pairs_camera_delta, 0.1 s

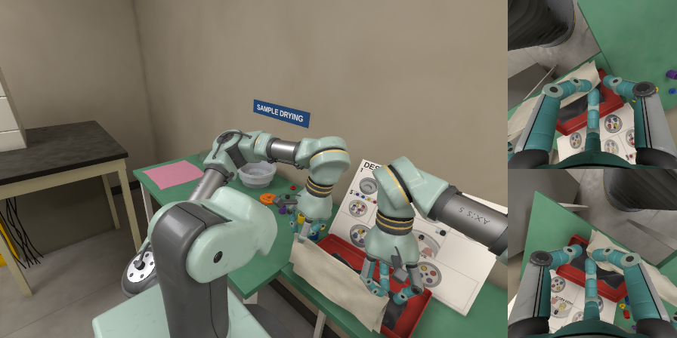R 268 247 510, 6 94 34, -65 -22 73, 12, tips 0 -26 147, 10 3 142, -6 0 143. L 129 174 651, -12 84 53, -64 -48 61, 13, tips 0 27 147, 11 -4 142, -5 0 141. Base. Camera 616, 3 -90 -44

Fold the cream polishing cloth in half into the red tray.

R: position x=-1 y=+0 z=+0 rotation rx=-0.1 ry=+0.0 rz=-0.1 grip=-12 thumb thumb_x=+0 thumb_y=+0 thumb_z=+0 index index_x=-6 index_y=-1 index_z=-3 middle middle_x=+7 middle_y=-1 middle_z=-4 | L: position x=-1 y=+0 z=+0 rotation rx=-0.1 ry=+0.0 rz=-0.1 grip=-13 thumb thumb_x=+0 thumb_y=+0 thumb_z=+0 index index_x=-7 index_y=+1 index_z=-3 middle middle_x=+7 middle_y=+2 middle_z=-4 | base forward=+2 left=-7 turn_left=+0.0
